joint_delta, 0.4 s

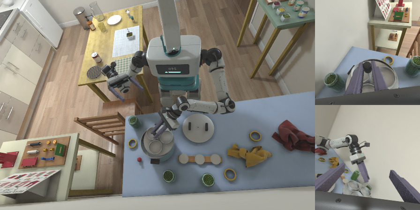R joints 15 36 44 143 -74 82 -25, 354 -208 433, 61 79 -7, 75 -55 36, 128. L joints 67 18 -51 106 -125 76 20, 540 -76 292, 49 -62 -62, -78 -62 0, 21. Torso joints 366. Base. Camera 784 147 1161, -44 -23 -87, -15 97 -19

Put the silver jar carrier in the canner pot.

R500500500501500500501500 L492476484467484475491479 B500500500
